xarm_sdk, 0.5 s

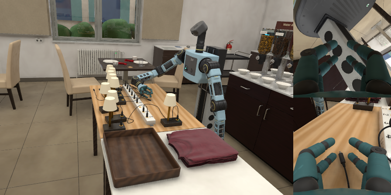R 436 -51 850, -37 87 -33, 92 40 0, 26, tips 18 -21 131, 19 21 131, -19 20 131, -19 -20 131. L -26 223 473, -10 -77 -63, 66 -53 53, 17, tips 19 17 131, 19 -17 131, -19 -16 131, -19 17 131. Base. Camera 966 1540 1465, -29 -89 -36, -96 28 7
right.set_servo_cartesian([435.5, -51.0, 850.2, 179.8, -71.0, 113.5])
right.set_gripper_position(195)
right.move_thumb(18.4, -21.2, 131.0)
right.move_index(18.6, 20.6, 131.0)
right.move_middle(-18.6, 20.1, 131.3)
right.move_ring(-18.6, -20.2, 131.3)
left.set_servo_cartesian([-26.2, 223.5, 472.8, 140.0, 34.2, 26.3])
left.set_gripper_position(131)
left.move_thumb(18.6, 16.8, 131.2)
left.move_index(18.6, -16.6, 131.1)
left.move_middle(-18.6, -16.4, 131.0)
left.move_ring(-18.6, 16.7, 131.1)
base.move(0.0, 0.0, 0.0)

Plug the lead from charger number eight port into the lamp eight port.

right.set_servo_cartesian([436.2, -51.1, 827.7, 179.9, -71.0, 115.8])
right.set_gripper_position(166)
right.move_thumb(18.6, -19.4, 131.5)
right.move_index(18.6, 19.1, 131.2)
right.move_middle(-18.6, 19.2, 131.5)
right.move_ring(-18.6, -19.4, 131.5)
left.set_servo_cartesian([-26.0, 223.7, 472.7, 140.0, 34.2, 26.4])
left.set_gripper_position(134)
left.move_thumb(18.6, 16.4, 130.7)
left.move_index(18.6, -17.2, 130.6)
left.move_middle(-18.6, -16.8, 131.1)
left.move_ring(-18.6, 16.5, 131.1)
base.move(0.2, 0.1, 0.0)
